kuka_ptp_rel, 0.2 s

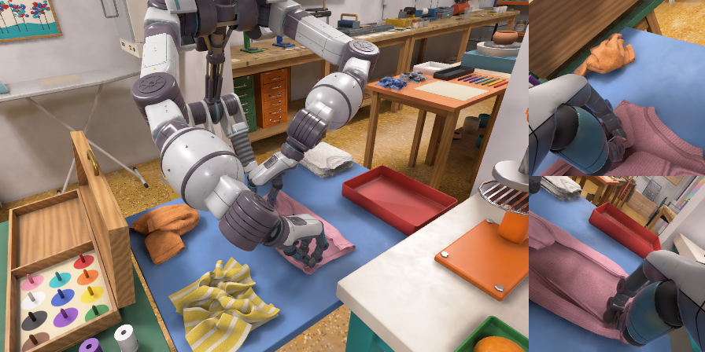R joints 90 28 -73 33 121 -78 -96, 877 -257 20, 0 15 -99, 1 99 15, 0, tips 20 63 147, 34 60 152, 5 65 153. L joints 93 13 -92 79 98 -52 -45, 655 -214 30, 0 0 -100, 21 98 0, 0, tips 21 -54 149, 31 -71 153, 6 -67 151. Torso joints 484. Base. Camera 1302 -621 585, -73 46 -51, 55 83 -5

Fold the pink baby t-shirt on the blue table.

L: SET_thumb({thumb_x 0.5, thumb_y -2.6, thumb_z -0.4})
L: SET_index({index_x -0.8, index_y 2.0, index_z -0.3})
L: SET_middle({middle_x 0.9, middle_y 2.3, middle_z 0.3})
